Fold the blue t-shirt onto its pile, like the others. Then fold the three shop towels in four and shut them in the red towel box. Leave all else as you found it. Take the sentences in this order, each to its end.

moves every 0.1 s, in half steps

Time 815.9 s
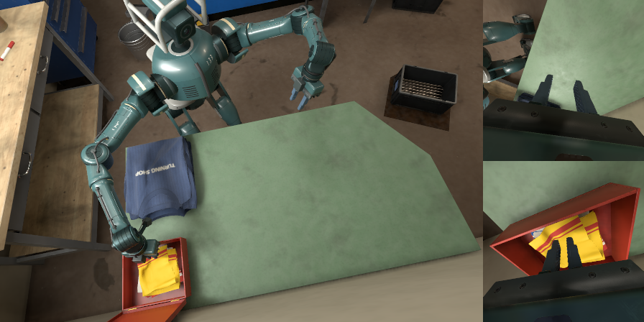C568 R396747254501598481600500505013e361688331 L536702385475596486549500413040e546675462

R510534510502508500500
R506532506500508498500e496518498
R506530504500508498500e496518500
R504526504e500514498
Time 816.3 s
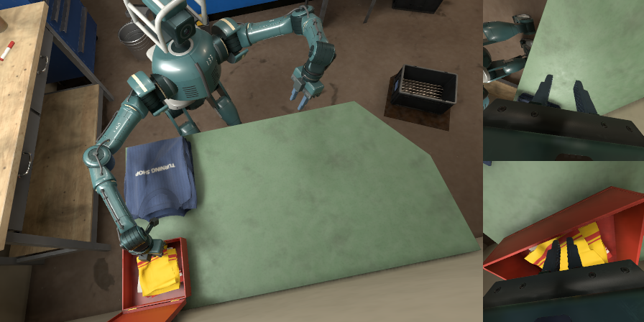C568 R398754256500598481600500498013e360691330 L536702385475596486549500413040e546675462

R504520502500502500500
R500516500
R500514500
R500510500
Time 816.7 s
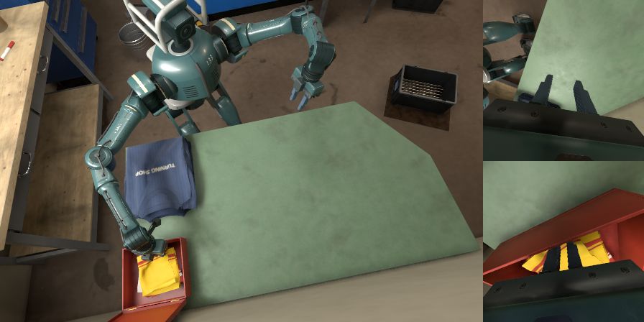C568 R398758256500598481600500497013e360693330 L536702385475596486549500413040e546675462

hold
hold
R504502498
R506502496
R510502496
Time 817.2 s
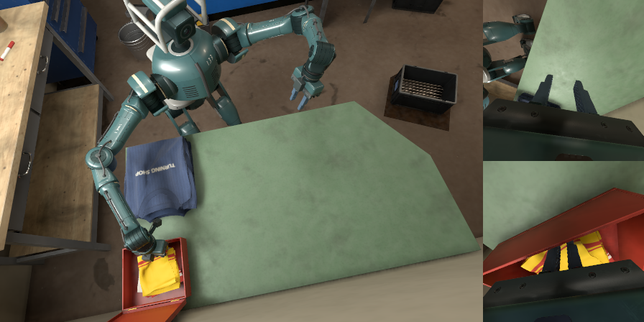C568 R399758256500598481600500497013e361693330 L536702385475596486549500413040e546675462

R514502496
R516502496
R516502494
R516500494
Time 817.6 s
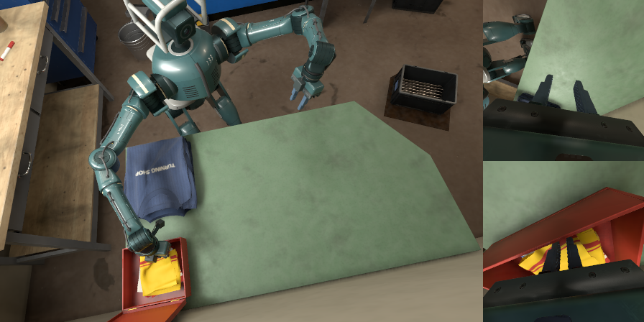C568 R402759254500598481600500497013e365693329 L536702385475596486549500413040e546675462

R514500494
R514502494
R514502494
R510502496
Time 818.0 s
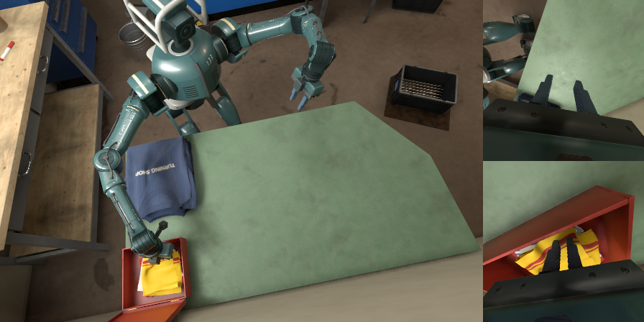C568 R405758253500598481600500497013e368694328 L536702385475596486549500413040e546675462

R508502498
hold
hold
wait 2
R500500498
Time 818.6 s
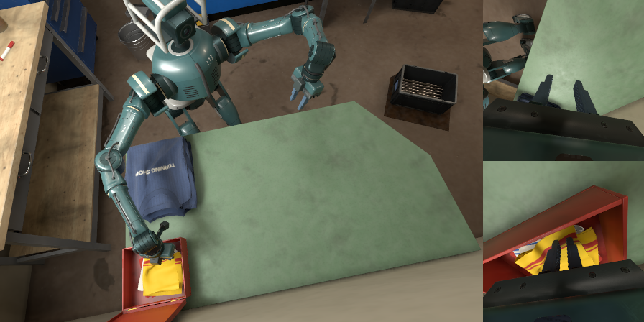C568 R406759253500598481600500497013e369694327 L536702385475596486549500413040e546675462

R500496498
R500490500
R500478500
R500468500500500500506
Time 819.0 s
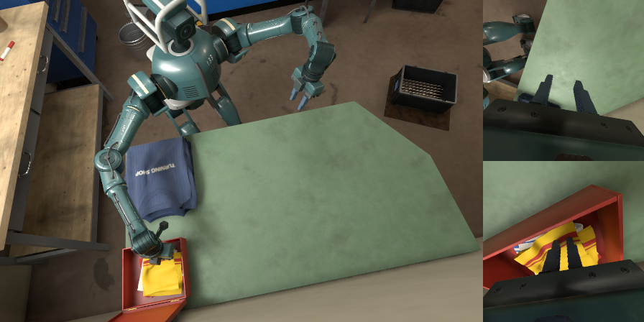C568 R406757253500598481600500497013e369693328 L536702385475596486549500413040e546675462

R498460500500498500500
R494454498502494502518
R490448498504488502500
R486442496506482500516
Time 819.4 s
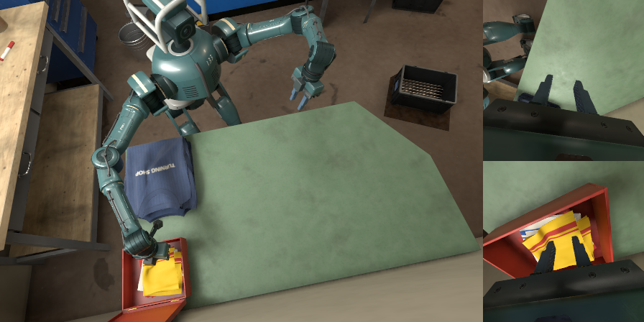C568 R405746252500598483600500503032e369690328 L536702385475596486549500413040e546675462

R476436493508482500500e516476504
R472432493508482502509
R476442495506486502500
R482460494502490500500
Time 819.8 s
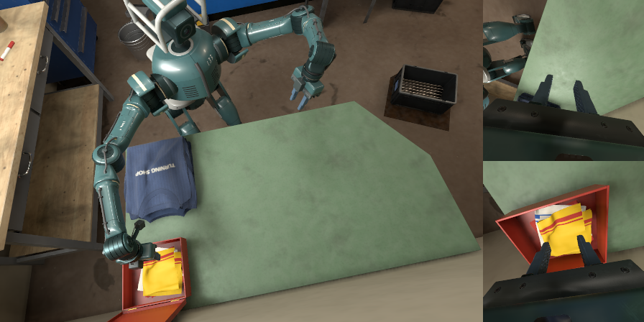C568 R400732251502599488599500516050e373685328 L536702385475596486549500413040e546675462

R490480496
hold
hold
hold
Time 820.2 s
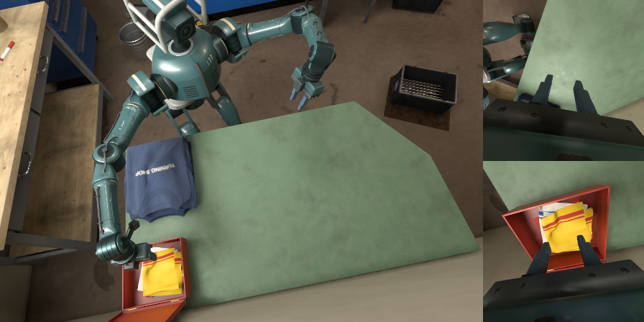C568 R398729251503599488598500518050e374684328 L536702385475596486549500413040e546675462

R500492496494500500503
R500482492488500498507
R500470488478500496500
R502462482470500495504
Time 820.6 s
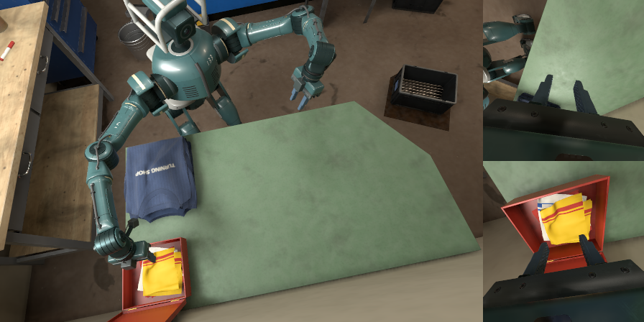C568 R398725249504598478598500518057e368683330 L536702385475596486549500413040e546675462

R502458480468500493500
R502456480468500493505
R504456480468500495500e460492517
R504458480468500495505e466490515
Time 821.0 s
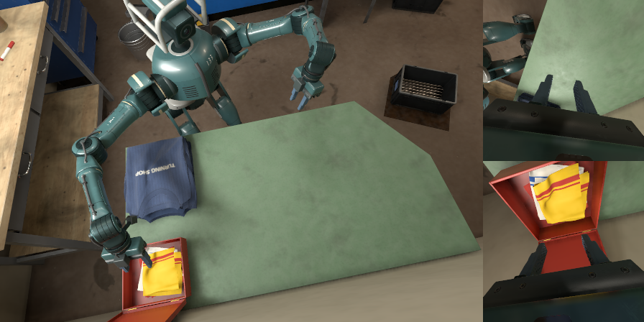C568 R399715244508588452598500518070e358681333 L536702385475596486549500413040e546675462

R502458480468498495500e466500513
R502458478468498493504e468506513
R502458478468500493500
R504458478468500495504
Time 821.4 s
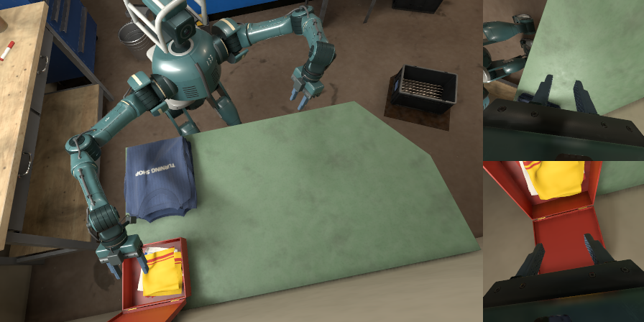C568 R399706239512573433598500518078e351682336 L536702385475596486549500413040e546675462

R503458476468500495500
R501460474468500493504
R503460474468500493500
R503462476470500495500
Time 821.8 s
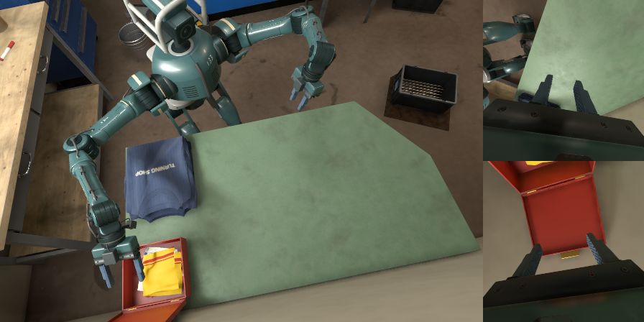C568 R400697234515554417598500518083e347683338 L536702385475596486549500413040e546675462

R504470480476500497500
R502480486482500496500
R500490494490500498500
R500496498498500500503
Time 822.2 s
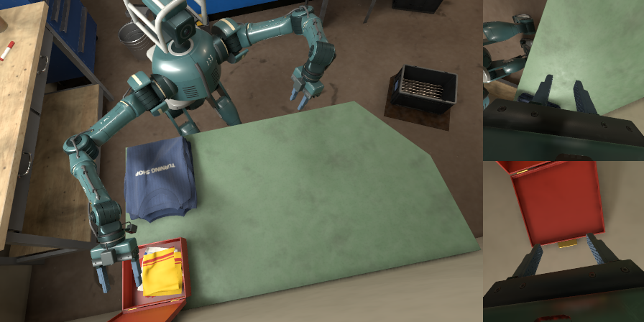C568 R400693231516544412598500518083e346685338 L536702385475596486549500413040e546675462

R500498500500500500500
R500500500
hold
hold
R500498494498500500500
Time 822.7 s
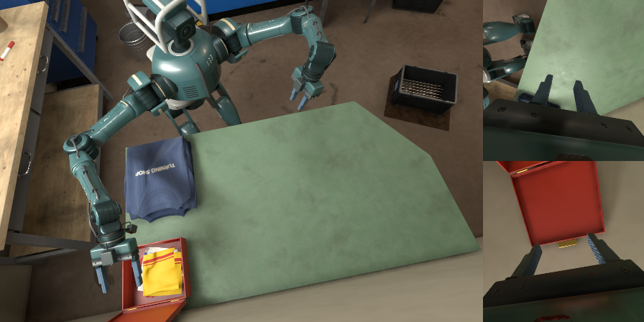C568 R400693231516544412598500518086e347684338 L536702385475596486549500413040e546675462

R502496486496500500500
R504492478492500498497
R505488472490500498500
R505486468488500498500
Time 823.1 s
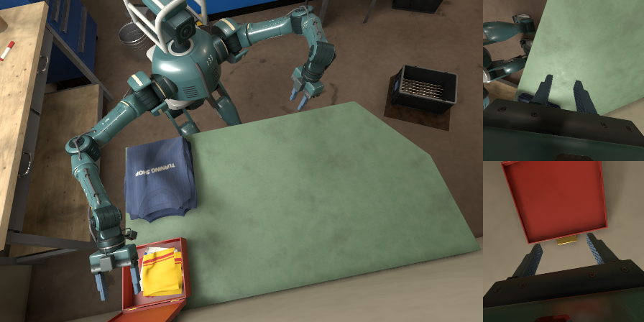C568 R401691227517539409598500518083e349684336 L536702385475596486549500413040e546675462

R505486468488500498500e520488494
R505488468488500498500e522490492
R503486470488500498500
R503492476492500498500
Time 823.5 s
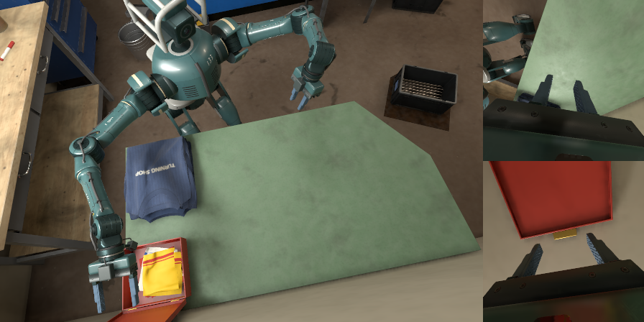C568 R402688219517530406598500518083e354683334 L536702385475596486549500413040e546675462

R502494484494500498500
R502496492
hold
hold
hold
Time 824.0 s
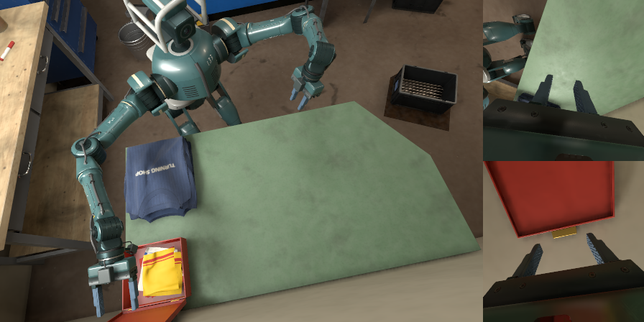C568 R402687217517528405598500518083e356683334 L536702385475596486549500413040e546675462

R500500496
R502500490498500500497
R504502484496500500500
R506504480494500498500
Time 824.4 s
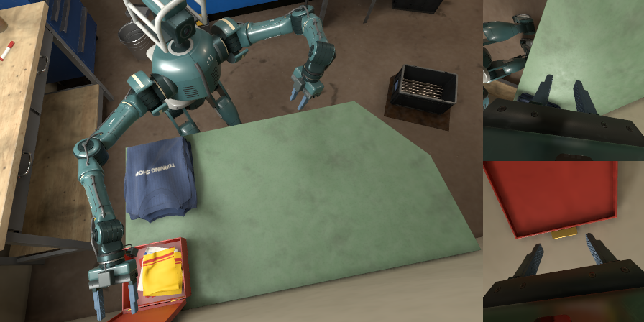C568 R403688215517526405598500518080e358683333 L536702385475596486549500413040e546675462

R506504478494500498500
R504504478494500500500
R505504476494500500500
R503504476494502498500
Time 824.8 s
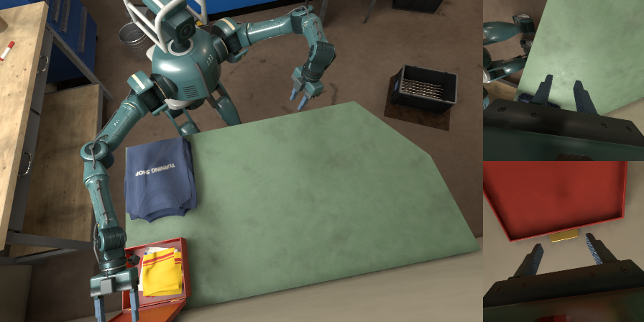C568 R404688210517522404598500518080e363684331 L536702385475596486549500413040e546675462

R506504478
R506502480496500500500
R504502484496500500500
R502502488496500498500
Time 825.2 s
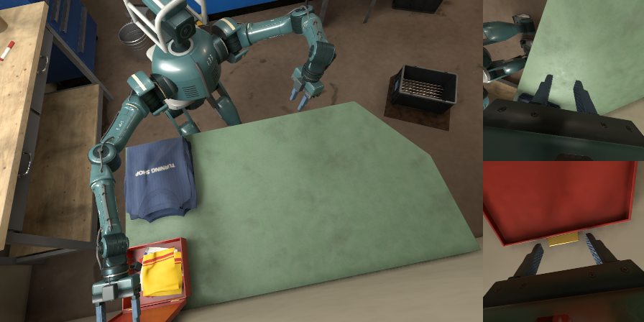C568 R405689205517519403598500517080e369685329 L536702385475596486549500413040e546675462

hold
R500500498
hold
hold
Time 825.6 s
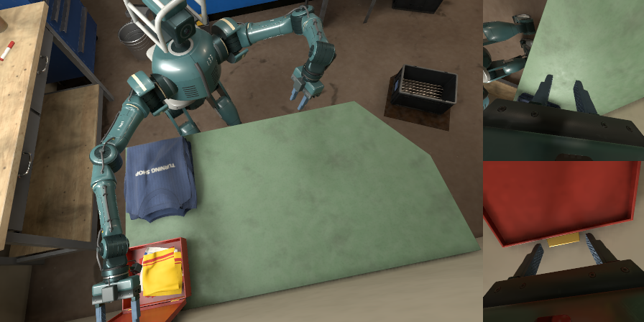C568 R405689205517517403598499517080e370686328 L536702385475596486549500413040e546675462

R502502496500500500497
R502502492500500500496
R502502492
R502502492
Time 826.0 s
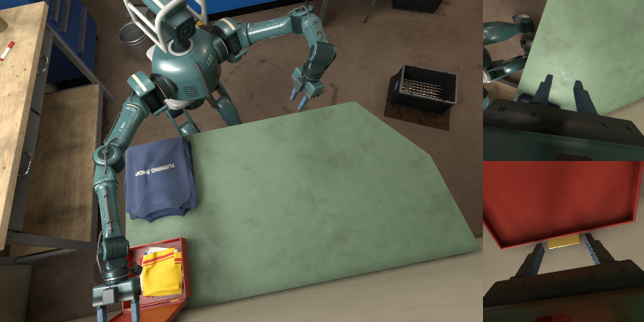C568 R405689203517517403598499517076e373686328 L536702385475596486549500413040e546675462

hold
hold
hold
R498500500500500500495
hold
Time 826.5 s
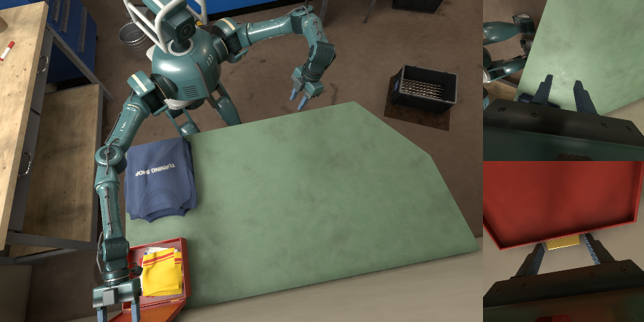C568 R405689203517517403598499517075e374687328 L536702385475596486549500413040e546675462

hold
R500500500500502500495
hold
R502500500500500500495
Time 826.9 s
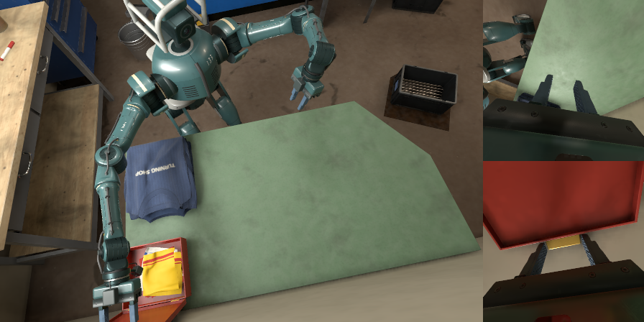C568 R405689203516517403599499517066e374687328 L536702385475596486549500413040e546675462

hold
R500500500500500500495
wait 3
R500500500500500500495
hold
hold
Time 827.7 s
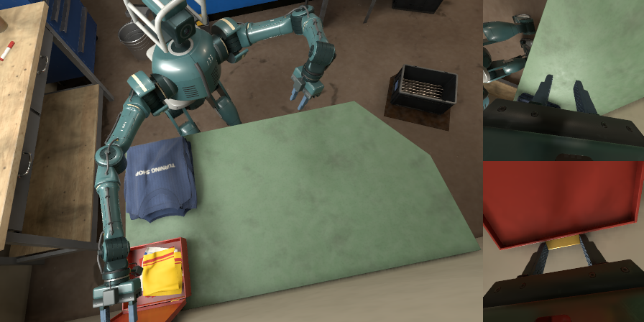C568 R405689203517517403599500517060e374687328 L536702385475596486549500413040e546675462

R500500504
R498498508502500500500
R496496516506500502500
R494496520506500502500
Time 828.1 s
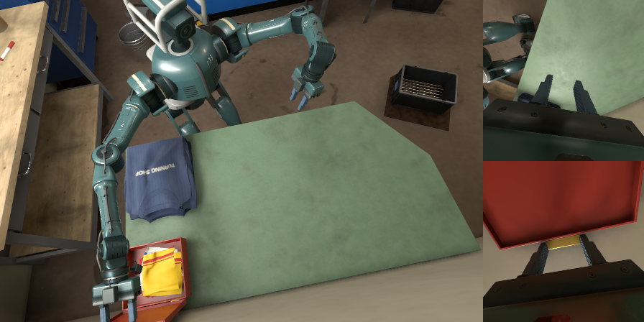C568 R405689204517518403599500517060e371686328 L536702385475596486549500413040e546675462

R494496522506500502500
R494496522506500502500
R494496522506500502500
R494494522e474486511
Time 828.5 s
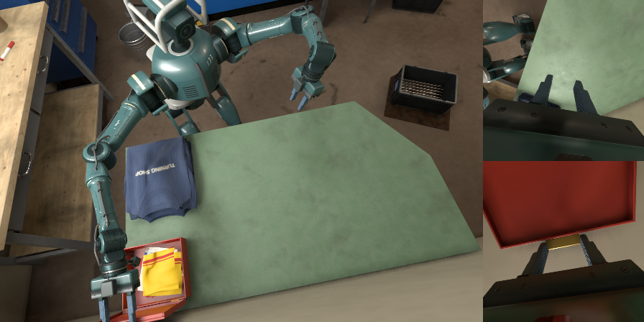C568 R404689209517524404598500517060e364684330 L536702385475596486549500413040e546675462

R496496522504500502500
R496496522506502502500
R496496518
R498496512502500500500
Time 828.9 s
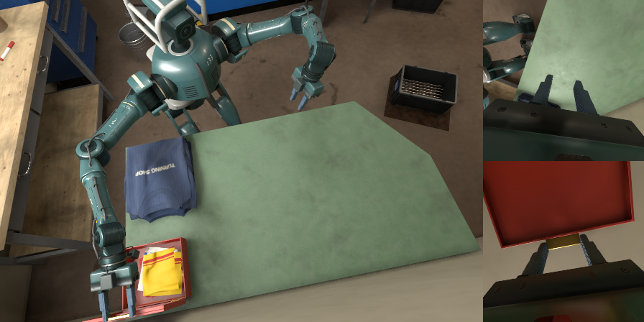C568 R403689214516527405599500517060e360682332 L536702385475596486549500413040e546675462

R498494506502500500500
hold
hold
R498496510500502500506
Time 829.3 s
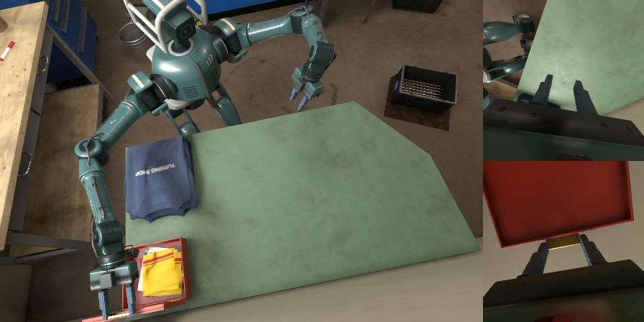C568 R403689214517529406598500517060e359682332 L536702384475596486549500413040e546675462

R496498520504502500500
R495502534508502502500
R493504542510500502500
R491508546510500502500
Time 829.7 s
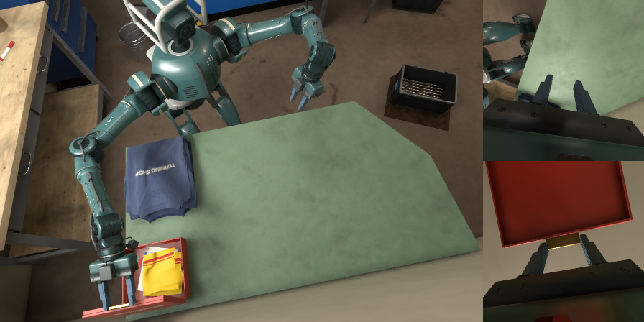C568 R402690221517534407598499517060e353682335 L536702385475596486549500413040e546675462

R491510546512500504500
R493514546514502504500
R493514544512502504500
R493516544512502504500
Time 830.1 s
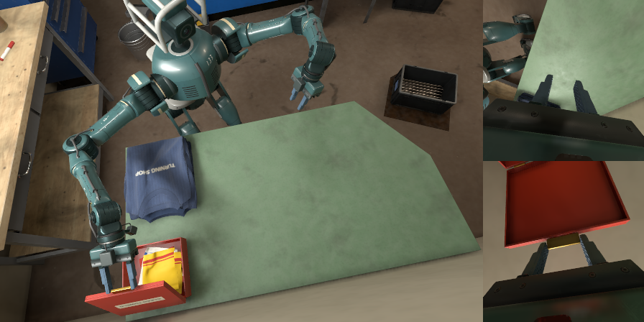C568 R400692231516542411598499517060e346684338 L536702385475596486549500413040e546675462

R493518542514502504500
R493520542514500504500
R493522542512500504500
R493526542512500504500
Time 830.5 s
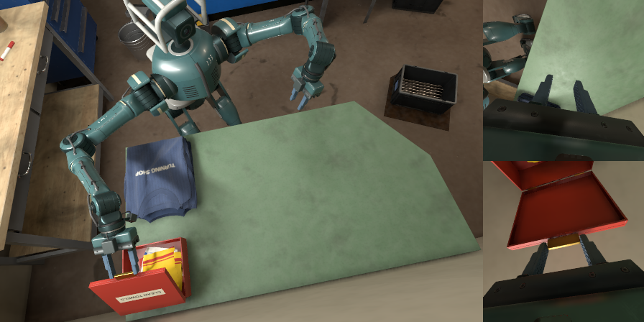C568 R398697241515551415598499517060e340687341 L536702385475596486549500413040e546675462

R495528540512500504500
R495530538512502504500
R495532536514502504500
R495534536514500504500
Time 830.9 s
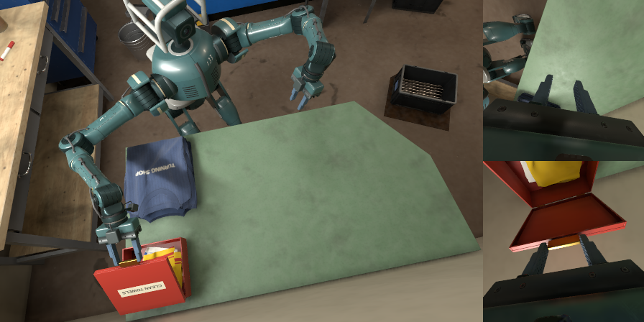C568 R397703250514558420599499517060e336690344 L536702385475596486549500413040e546675462

R497534534514500504500
R499528524510500504500
R500520516506500504500
R500512508504500502500
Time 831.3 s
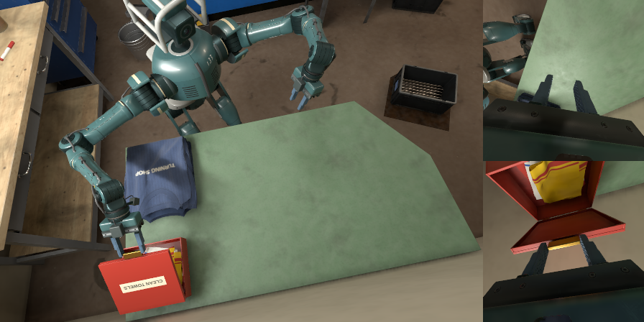C568 R396709256513564425599500517060e334693345 L536702385475596486549500413040e546675462

hold
hold
R502508504
R500516510502502500500
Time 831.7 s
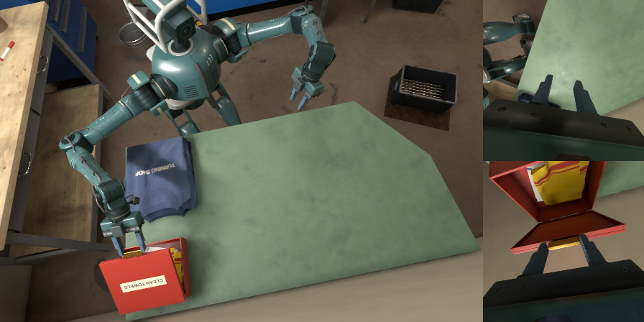C568 R396710256513565425599500517060e334693345 L536702385475596486549500413040e546675462

R498524518504500500500
R498530522504500500500
R499534524504500500500
R498536522506500502500
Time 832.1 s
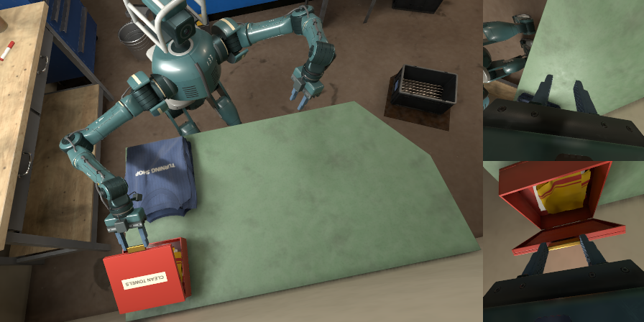C568 R395716261513567427599500517060e331697347 L536702385475596486549500413040e546675462

R498536522506500502500
R498538520506500500500
R498538520506500500500
R500538518
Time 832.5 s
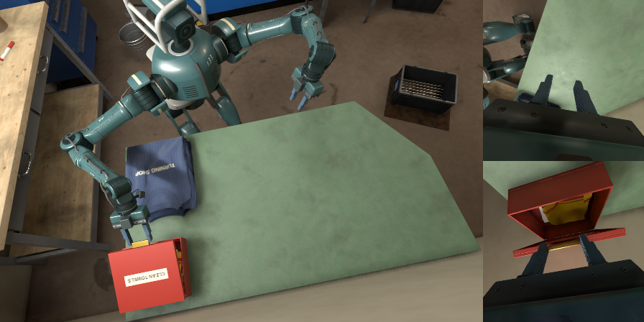C568 R394723265513570430598500517060e329699349 L536702385475596486549500413040e546675462

R500538516504502502500
R500538514506502502500
R500540512506500502500
R500540510506500500500
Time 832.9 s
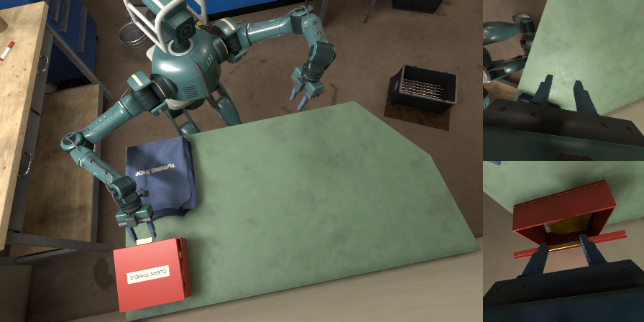C568 R394733269512573432599500517060e328701351 L536702385475596486549500413040e546675462

R500540510506500500500
R500536508506500500500
R500530506
R500524504504502502500
